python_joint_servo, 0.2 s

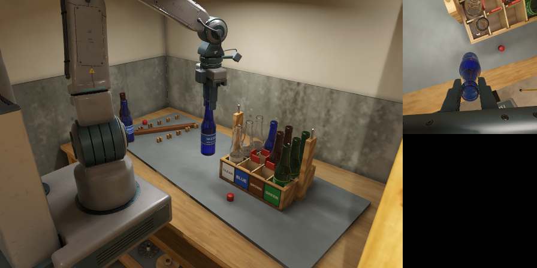R joints -69 15 -85 120 18 60 -5, 427 -37 1153, 0 1 -100, -33 -94 -1, 26. Torso joints 604. Base. Camera -243 -594 1477, 67 59 -44, 66 -75 0
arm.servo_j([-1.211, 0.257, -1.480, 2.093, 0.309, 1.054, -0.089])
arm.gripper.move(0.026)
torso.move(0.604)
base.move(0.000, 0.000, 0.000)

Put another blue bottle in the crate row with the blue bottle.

arm.servo_j([-0.935, 0.288, -1.392, 2.021, 0.327, 1.098, -0.268])
arm.gripper.move(0.016)
